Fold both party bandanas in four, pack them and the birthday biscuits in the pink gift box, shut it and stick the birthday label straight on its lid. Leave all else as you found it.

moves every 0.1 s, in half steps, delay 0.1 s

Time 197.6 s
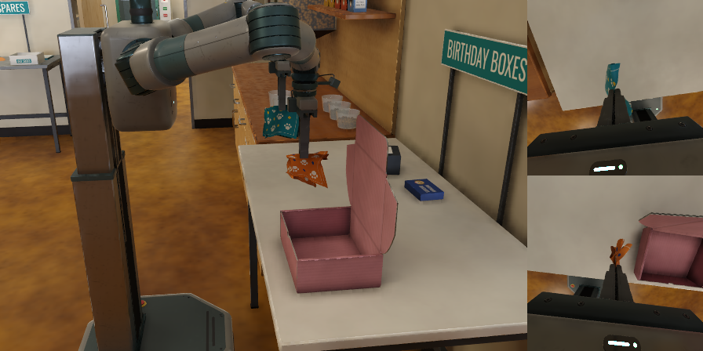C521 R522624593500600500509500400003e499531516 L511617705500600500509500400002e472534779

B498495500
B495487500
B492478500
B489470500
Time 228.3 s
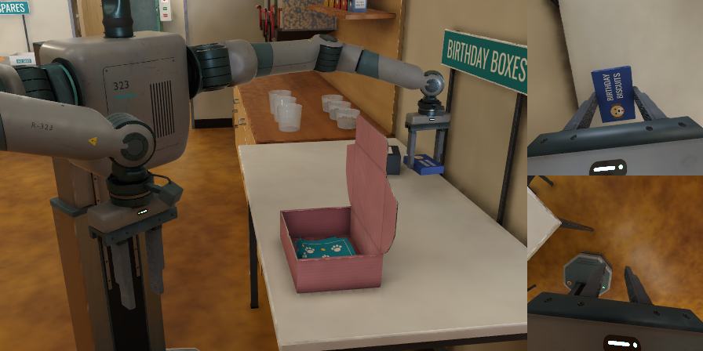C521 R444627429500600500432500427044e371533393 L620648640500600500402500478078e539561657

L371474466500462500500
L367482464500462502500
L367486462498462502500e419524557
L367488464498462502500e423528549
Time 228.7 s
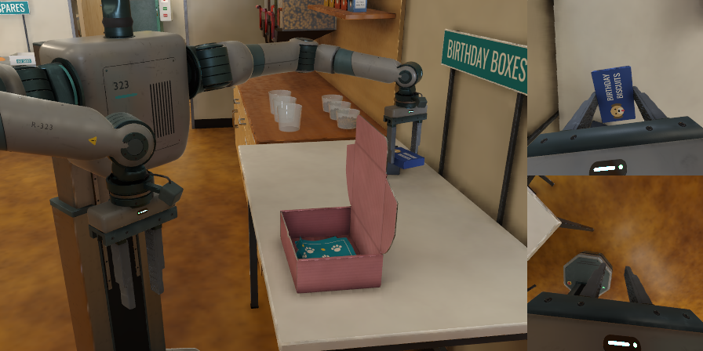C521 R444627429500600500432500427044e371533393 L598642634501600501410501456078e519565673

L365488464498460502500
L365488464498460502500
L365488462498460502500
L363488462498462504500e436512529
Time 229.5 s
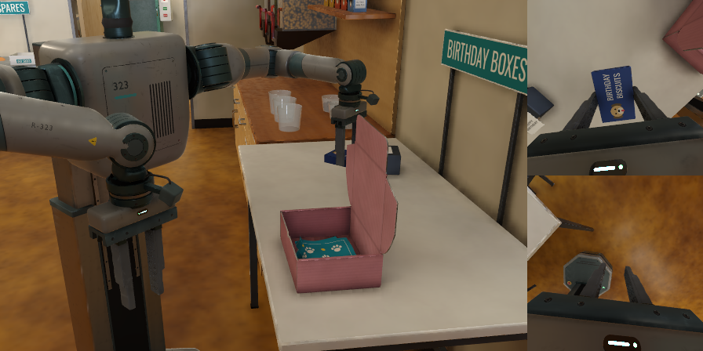C521 R444627429500600500432500427044e372533393 L556638623502600501438501422078e497571685

hold
hold
hold
L496498500500500502500
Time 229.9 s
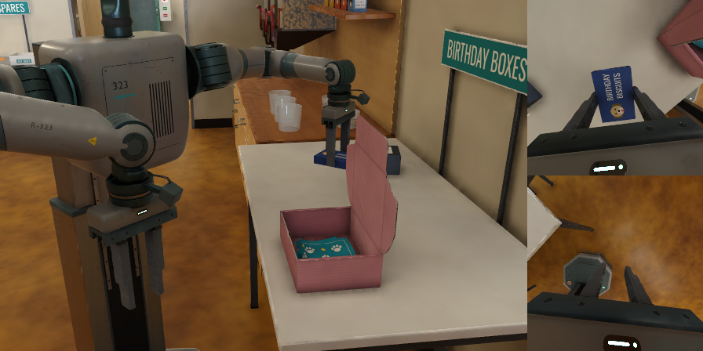C521 R444627429500600500432500427044e372533393 L550638621501600500443501418078e494571686

hold
hold
L500498498 B500500501
L502498494 B499499502
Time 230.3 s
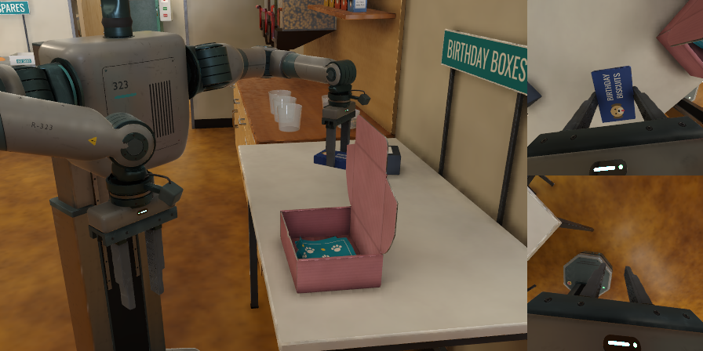C521 R444627429500600500432500427044e372533393 L550638621500600500443500418078e494571686

L504498492500502500500 B499499504
L506496490 B499498505
L508496488500504500500 B499498506
L512496484 B498498506
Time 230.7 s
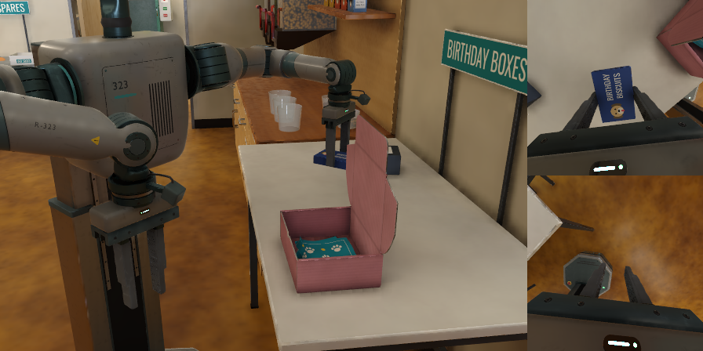C521 R445627429500600500433500426044e373533393 L550638621500600500443500418078e494571686

L514498482500504500500 B497498508
L518498480500504500500 B497497509
L520498478500506498500 B497496510
L522496474500506498500e536500485 B497496511
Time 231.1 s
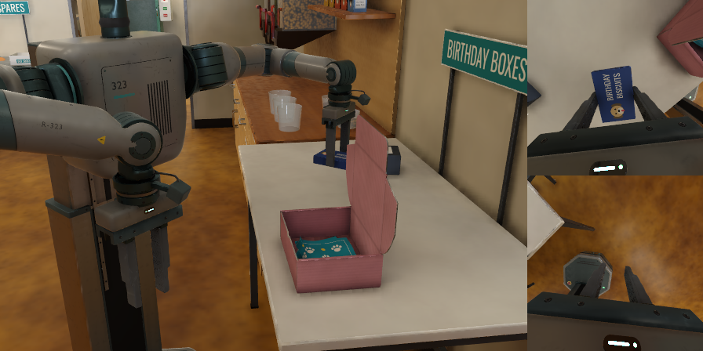C521 R446627431500600500435500424044e375533392 L550638621500600500443500418078e495569686

L524496470500506498500 B497496513
L526496470498506500500 B496495514
L528498468498506500500 B496495514
L529498466500508500500 B495495515
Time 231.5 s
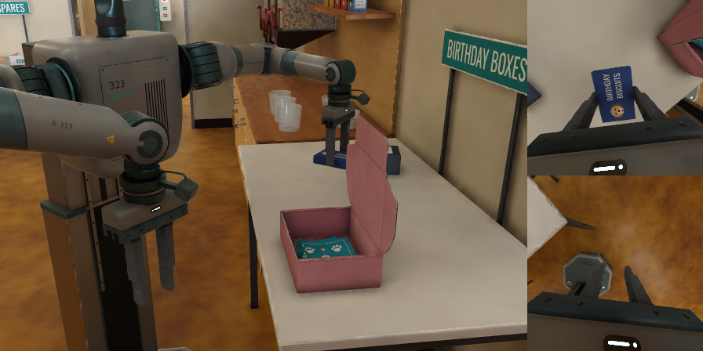C521 R448627432500600500437500422044e378533391 L549638621500600500443500418078e494569686

L531496462500508500500 B495495516
L535496459500508500500 B495494518
L535496457500508498500 B495494518
L537496455500508498500 B495494519
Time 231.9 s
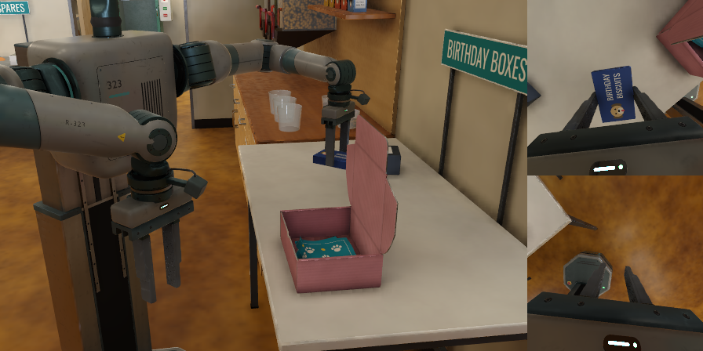C521 R451627434500600500441500419044e383533390 L549638622500600500443500418078e494566686

L537496453500510498500 B495493519
L541496451500510500500 B495493521
L543498449500510500500 B494493521
L543498449500510500500 B493493522
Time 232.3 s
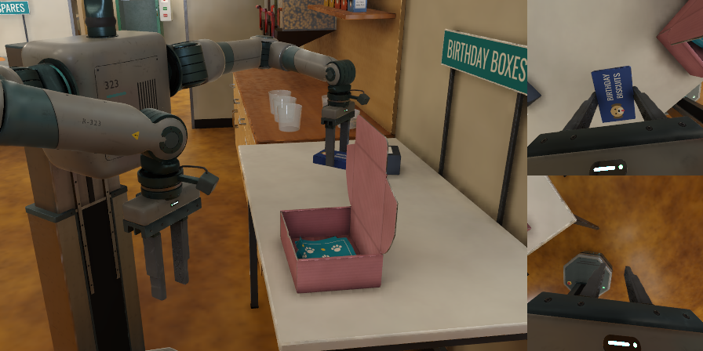C521 R454627436500600500446500416044e389533388 L549638621500600500443500418078e494563686

L545498449500512498500 B493492523
L545496445500512498500 B494492524
L547496443500512498500 B494492523
L549496441500512500500 B493492524
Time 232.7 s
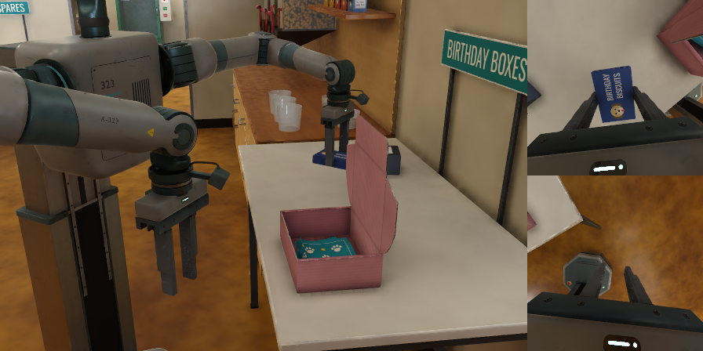C521 R458627439500600500452500412044e396533387 L549638622500600500443500418078e492560685

L549496441500512500500 B493491525
L549496441498512498500 B493491525
L549496441500512498500e565486447 B493492525
L551496439500512498500e569480443 B493492525
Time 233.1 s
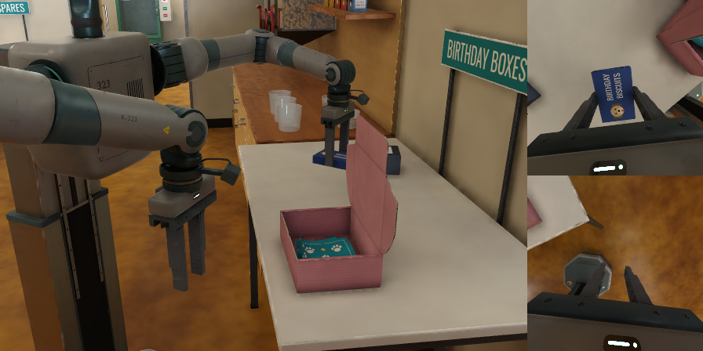C521 R461627442500600500458500409044e403533386 L549638621500600500443500418078e490558682

L553496439500512500500 B493491526
L553496437500512498500 B493491526
L551496437500512498500 B493491526
L551496437500512498500 B493491526
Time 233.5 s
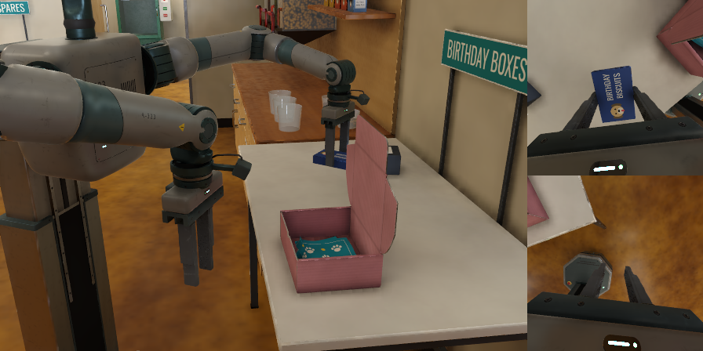C521 R465627446500600500465500406044e411533385 L549638621500600500443500418078e488555679

L553496439500512500500 B492491526
L553496439500512500500e565488437 B492491526
L553496439500512500500e563490437 B493491526
L553496437500514498500e561490437 B493491526
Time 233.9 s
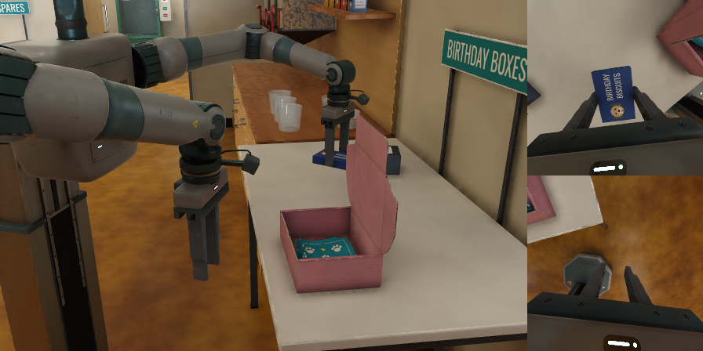C521 R468627450500600500472500404044e419533386 L549638621500600500443500418078e485553675

L553498437500514498500e557494439 B493492526
L551498437500512498500 B493492526
L549496441500512498500 B493492525
L549496441500512498500 B493491525
